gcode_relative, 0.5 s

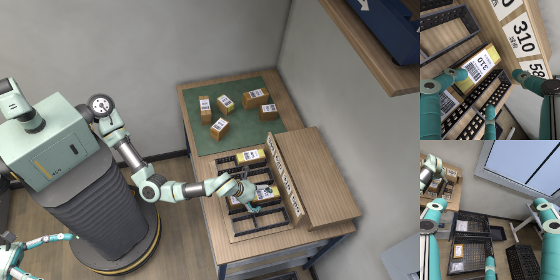R 484 -183 483, 73 58 -35, 61 -79 -5, 142, tips 0 -82 147, 71 41 147, -71 41 147. L 655 487 140, 36 57 -74, 40 62 68, 81, tips 0 48 147, 42 -24 147, -42 -24 147. Base. Camera 883 -16 1317, -40 39 -83, 70 71 -1

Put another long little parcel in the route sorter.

T2 G91 G1 X-103.2 Y38.7 Z2.9 A1.1 B0.0 C16.4 S80.3
